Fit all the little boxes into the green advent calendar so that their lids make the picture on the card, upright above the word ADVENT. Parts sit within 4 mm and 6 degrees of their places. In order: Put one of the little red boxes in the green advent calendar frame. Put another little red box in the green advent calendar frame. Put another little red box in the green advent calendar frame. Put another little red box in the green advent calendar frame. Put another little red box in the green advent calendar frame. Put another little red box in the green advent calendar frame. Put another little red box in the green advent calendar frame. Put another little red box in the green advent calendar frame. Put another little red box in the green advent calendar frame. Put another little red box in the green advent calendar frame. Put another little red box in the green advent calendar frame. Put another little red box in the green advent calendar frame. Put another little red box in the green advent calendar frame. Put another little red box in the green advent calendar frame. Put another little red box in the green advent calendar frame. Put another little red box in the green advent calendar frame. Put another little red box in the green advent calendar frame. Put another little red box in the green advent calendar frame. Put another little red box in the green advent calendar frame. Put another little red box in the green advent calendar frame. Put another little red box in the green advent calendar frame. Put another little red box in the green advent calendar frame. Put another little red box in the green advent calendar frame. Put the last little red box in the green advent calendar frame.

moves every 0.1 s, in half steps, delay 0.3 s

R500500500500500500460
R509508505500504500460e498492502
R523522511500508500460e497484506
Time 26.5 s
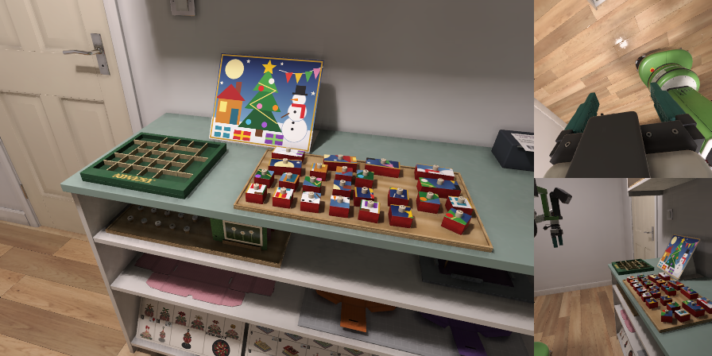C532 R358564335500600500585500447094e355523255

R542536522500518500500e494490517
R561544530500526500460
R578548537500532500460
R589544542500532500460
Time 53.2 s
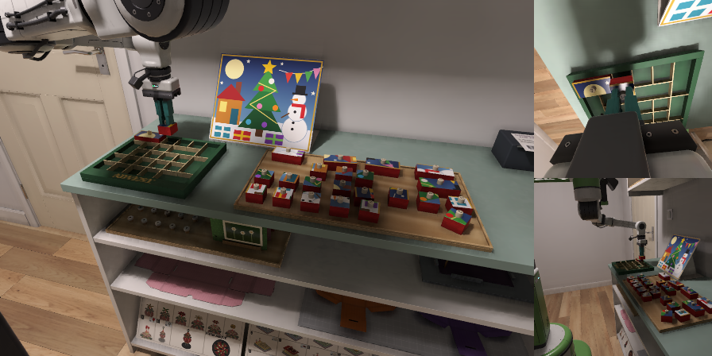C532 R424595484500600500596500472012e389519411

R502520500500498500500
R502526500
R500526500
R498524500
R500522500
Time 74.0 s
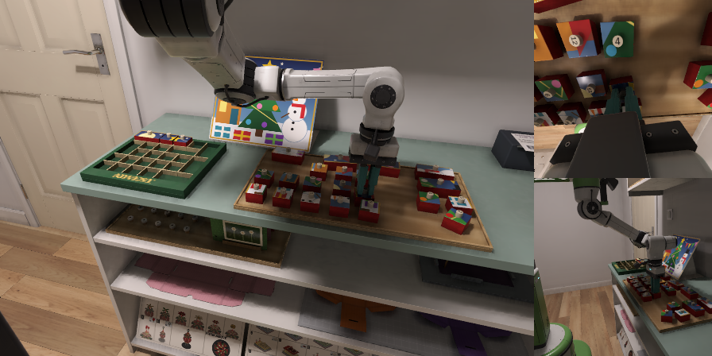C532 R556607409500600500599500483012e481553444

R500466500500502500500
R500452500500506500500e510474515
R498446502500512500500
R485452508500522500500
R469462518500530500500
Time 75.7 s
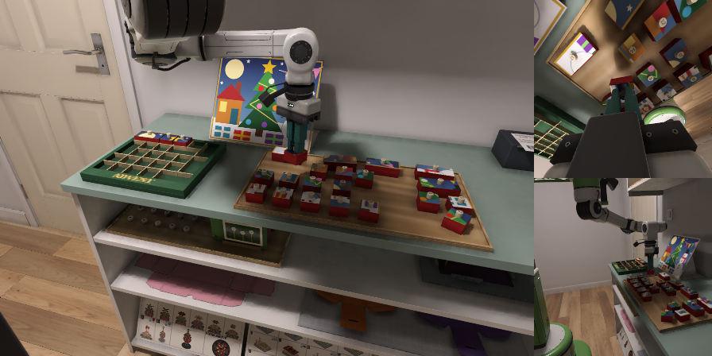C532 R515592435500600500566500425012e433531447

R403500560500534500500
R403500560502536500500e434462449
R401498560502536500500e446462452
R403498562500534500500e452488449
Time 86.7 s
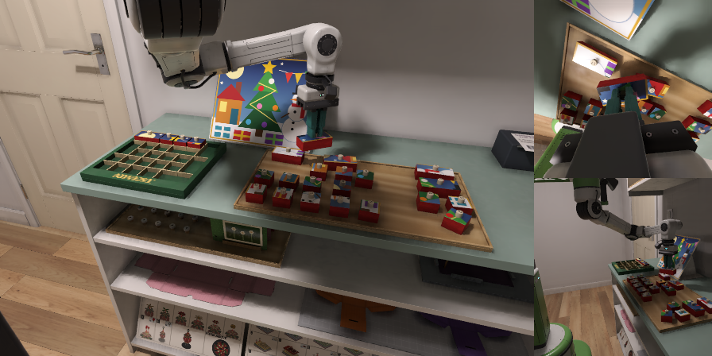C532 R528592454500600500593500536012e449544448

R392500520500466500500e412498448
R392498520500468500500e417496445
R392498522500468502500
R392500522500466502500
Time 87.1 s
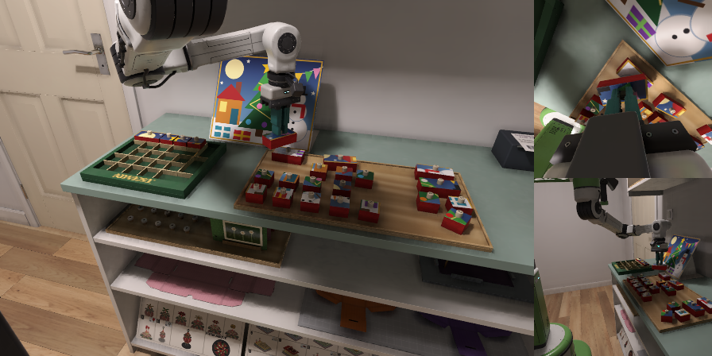C532 R505592458500600500581500558012e428541440

R392502520500466500500
R394504520500468500500e442496438
R401506519500468502500e451492445
R411508516500468502500e462496451
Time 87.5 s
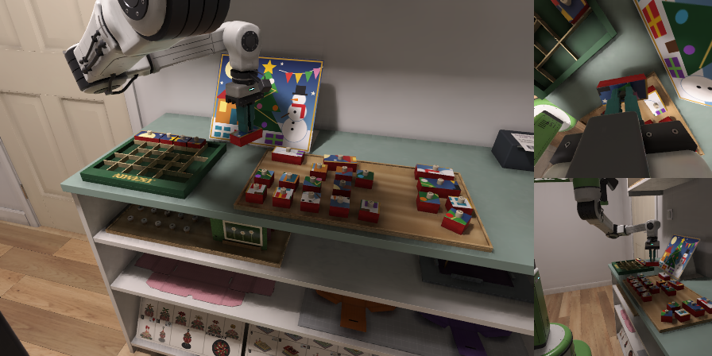C532 R482592463500600500565500576012e410541427

R432510513500466500500e475504460
R450510510500468500500
R471508506500474500500
R483504504502482502500
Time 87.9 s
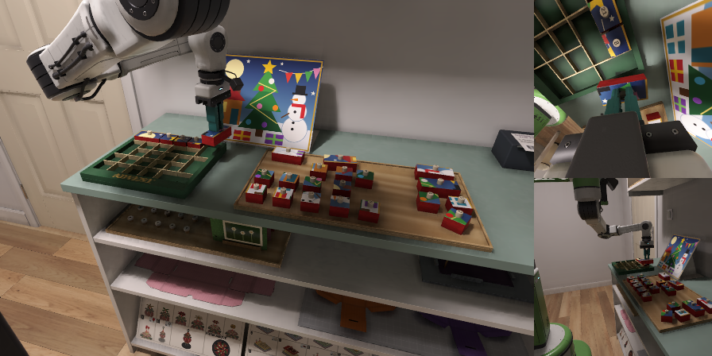C532 R462593467500600499544500590012e400541415

R494502501502490502500
hold
hold
hold
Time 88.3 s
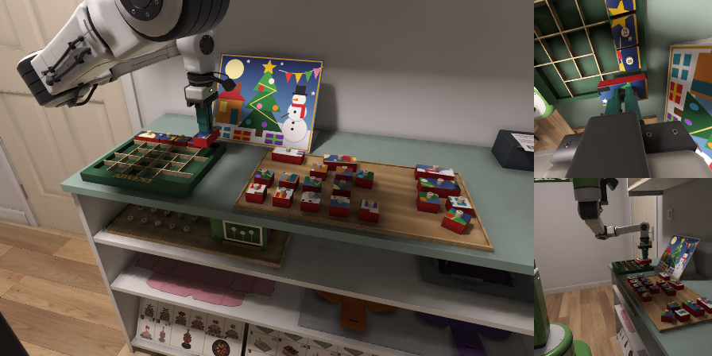C532 R456595468499600500528500596012e398542410

hold
R502510500
R502522500
R500526500
R498526498
R500524498
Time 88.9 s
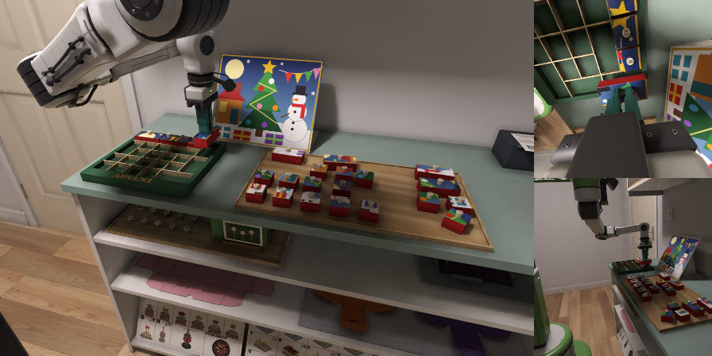C532 R456596468499600500528500596012e398543410

R502522500
R500520500
R500516500
R500512500
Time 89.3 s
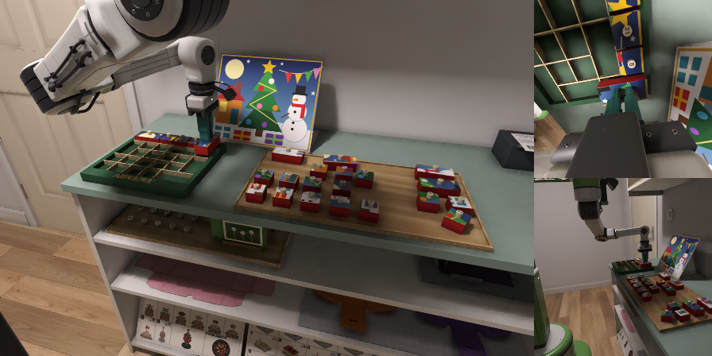C532 R456602468499600500528500596012e399546409

R500508500
R500504500500500498500
hold
hold
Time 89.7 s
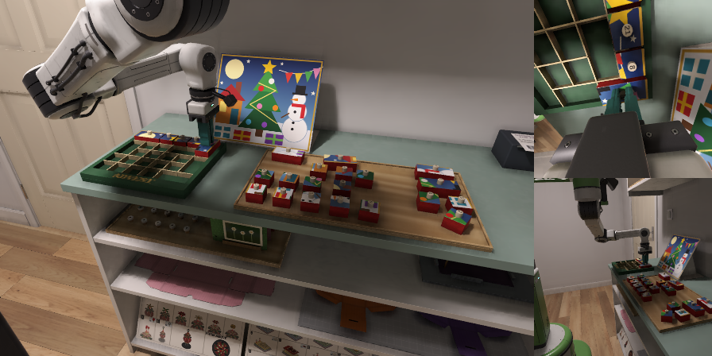C532 R456605468499600500528500596012e399548408

R500500500500500500510
R500500500500500500507
hold
hold
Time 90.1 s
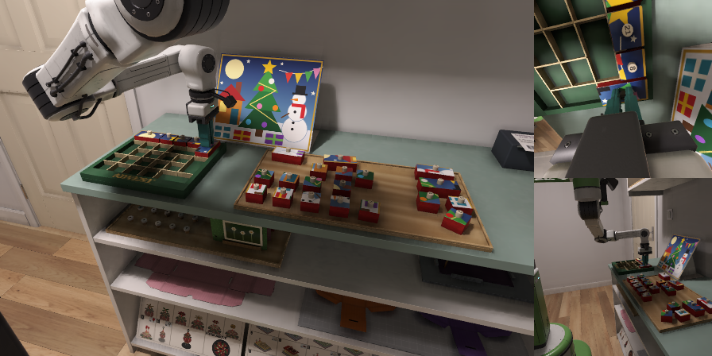C532 R456606468500600500528500596012e399548408

R500496500500500500508
R500486500e495488505
R504472499500498500500e495482509
R517466496
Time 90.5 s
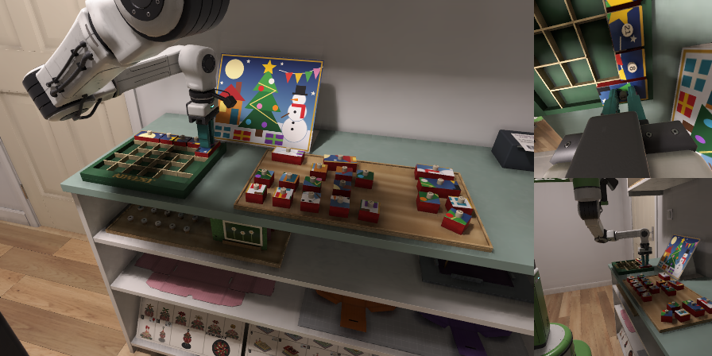C532 R456606468500600500528500596019e399548408

R531466494500498500500
R554476489500496500500
R575484486500496500500
R591492482e544510550
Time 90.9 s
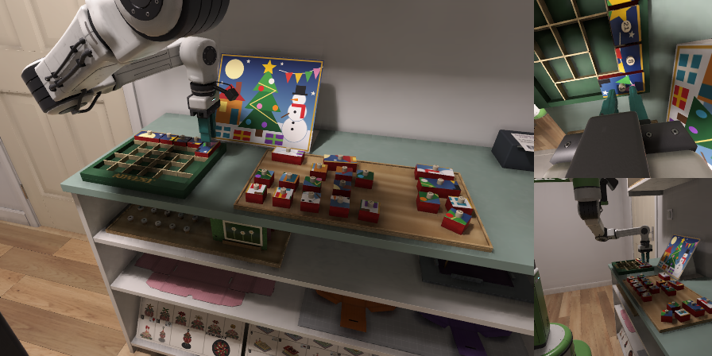C532 R458600468500600500527500596028e399545409

R599498481500496500500e551512553
R603500481e559516554
R603500481500496500500e568518553
R603498481500496500500e572516552
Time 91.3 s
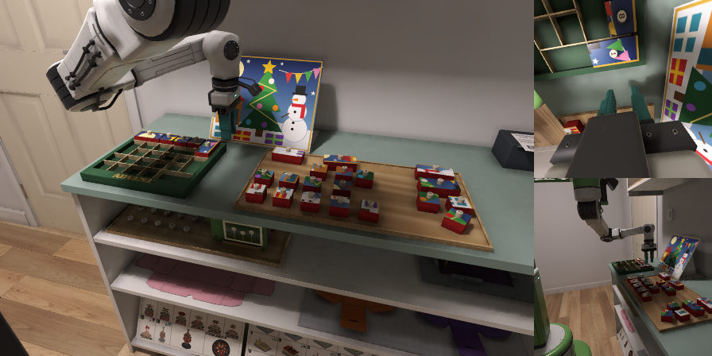C532 R475597465500600500525500597030e405547417

R603500481500496500500e576516548
R604500479e579514545
R602500479500498500500e581510543
R601500481500496498500e586508540
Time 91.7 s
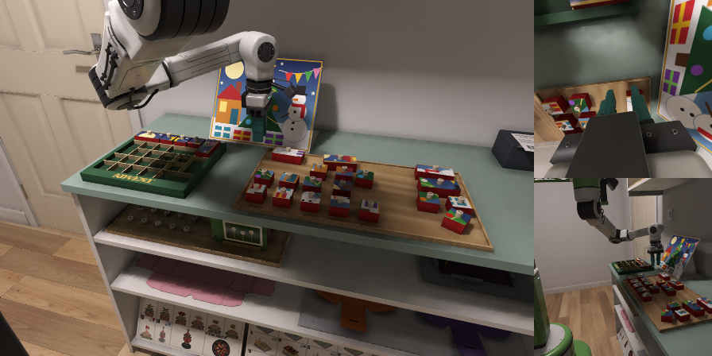C532 R497597461500600500521500598030e419550429

R603500481500496498500e588506536
R603502481500496500500e593504530
R601504481e592504524
R593508482500496498500e584502517
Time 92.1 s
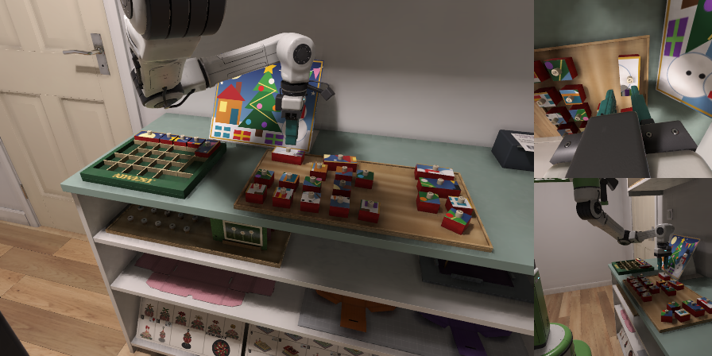C532 R519597456500600500519500598030e437553438

R583510483e575502512
R566512487502496498500
R547512492
R529510496500498500500
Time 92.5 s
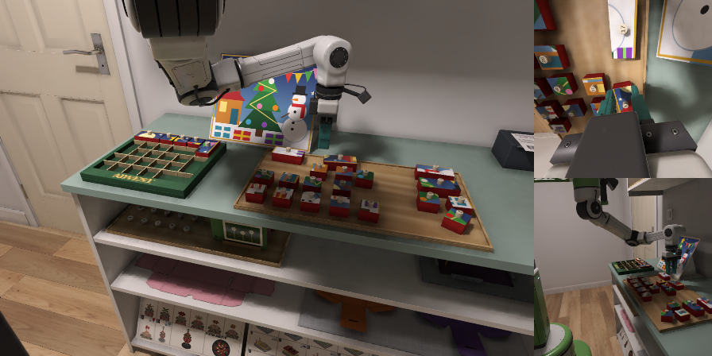C532 R540599452500600499516501599030e457553444

R515508496500498500500
R506504499
R502502500
hold
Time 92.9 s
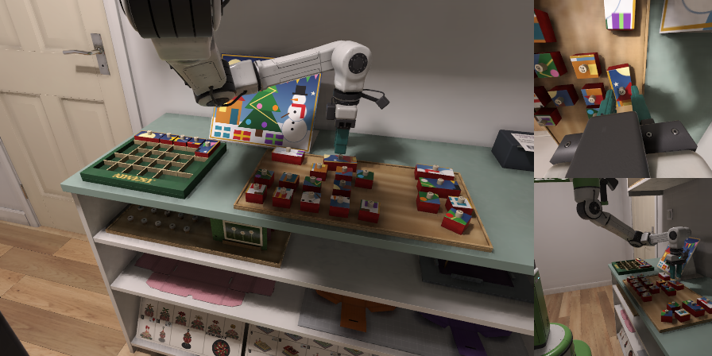C532 R549601451499600500514500599030e467554444

hold
hold
R500514498
R503526496
R503524496
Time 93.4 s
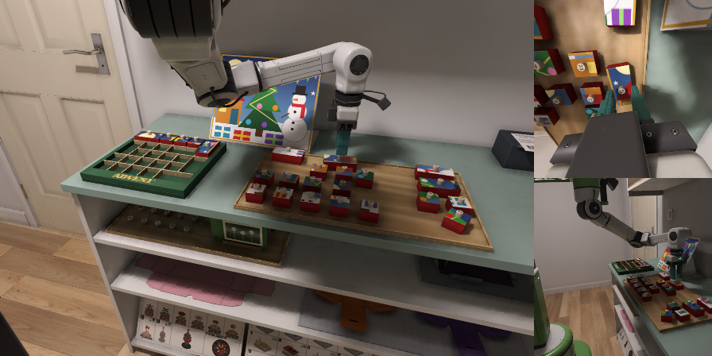C532 R550602451500600500514500599030e468554444

R503514496500500500470
R500508498
hold
hold
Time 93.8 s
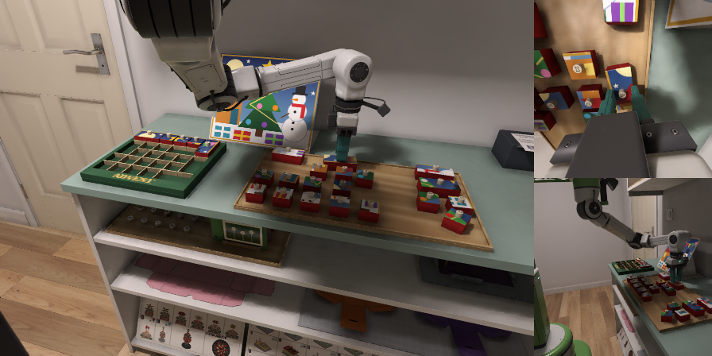C532 R550606450500600500514500599030e468556443

R500500500
hold
hold
hold
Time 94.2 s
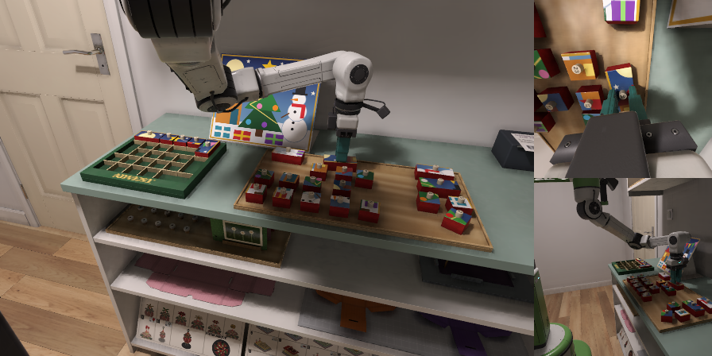C532 R550607450500600500514500599018e468557442

hold
R500484500e499488508
R500466500
R500450500500504500500
R498446500500510500500
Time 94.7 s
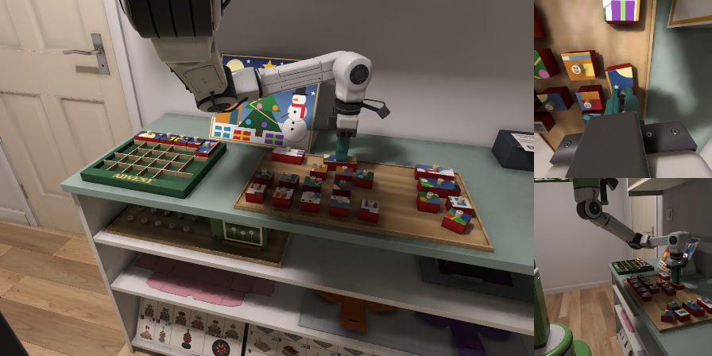C532 R550607450500600500514500599012e468557442

R484450502500518500500
R467460504500526500500
R442474509500528500500e447480507
R424486510498528500500e425486500
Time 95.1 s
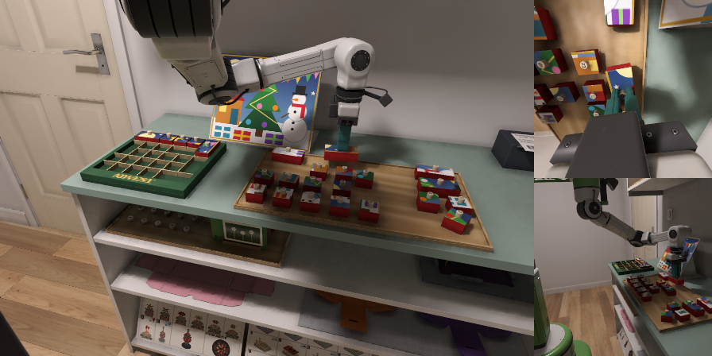C532 R550598450500600500517500599012e468553445

R407492514498528500500e407476498
R399498515500530502500e398466495
R395498516500530502500e397468484
R393500514498528502500e399480470
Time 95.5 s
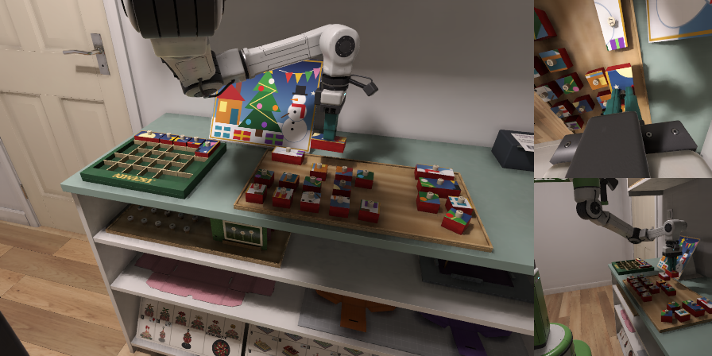C532 R539592452501600500536500593012e457549446

R393500514498528500500e400484463
R393500516500528500500e405482457
R395498516500528500500e409478454
R395498514500528502500e414476450
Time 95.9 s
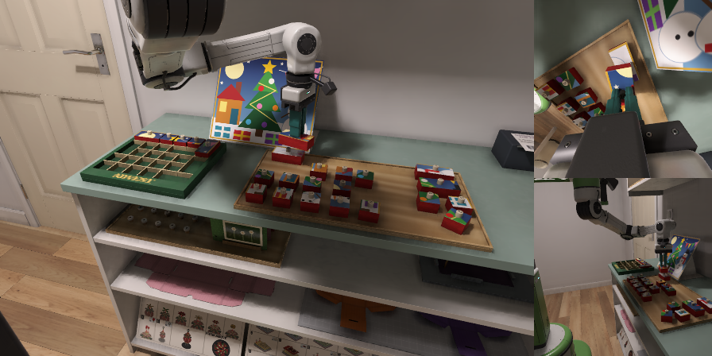C532 R517592455500600500556500583012e435543443

R395500514500530502500e419476445
R393500516500530500500e421474439
R395498516500528500500e429472440
R395498514500528502500e437472441
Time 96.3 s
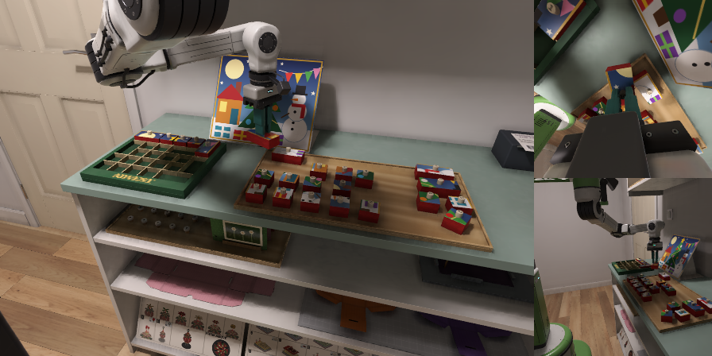C532 R494592458500600500572500570012e415539433

R395500514500528502500e443472440
R393500516500528500500e448474439
R395498516500530500500e456480440
R395498516500530500500e463490441
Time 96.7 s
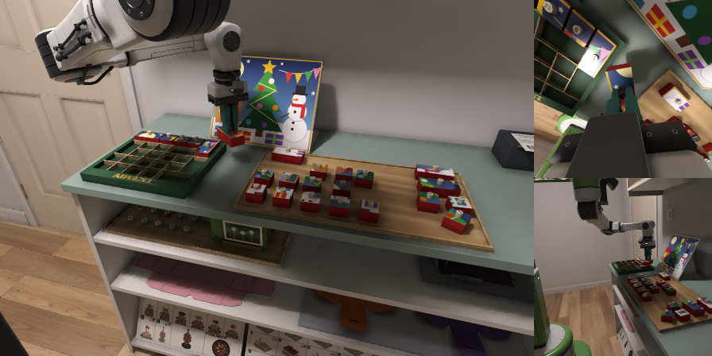C532 R471592462500600500585500552012e400533420

R395498514500528500500
R393500514500528502500
R393500514500530502500
R395500514500530500500
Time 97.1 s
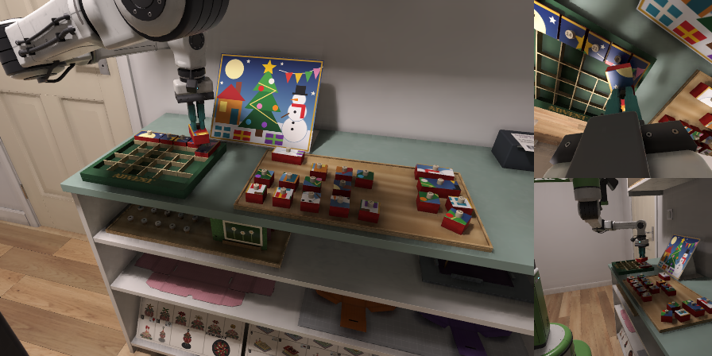C532 R448591466500600500594500533012e390529407

R395500516500528500500e484480470
R395502516500528500500e487480476
R403506513500530500500e490486481
R414510511502530502500e494494485
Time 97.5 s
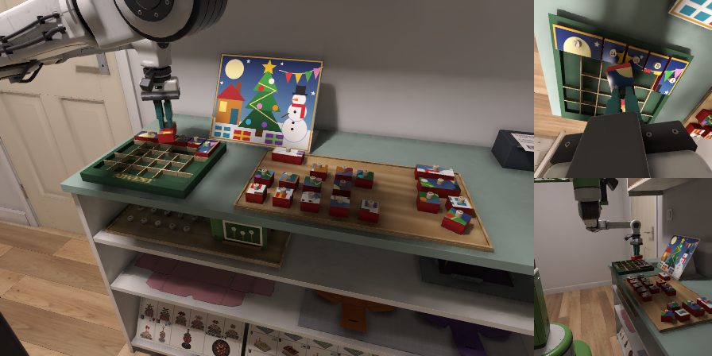C532 R426592469500600499599500512012e385526397

R434510509502530502500e497496494
R453510506500528500500e498496498
R471508504500522500500
R483504504500516500500
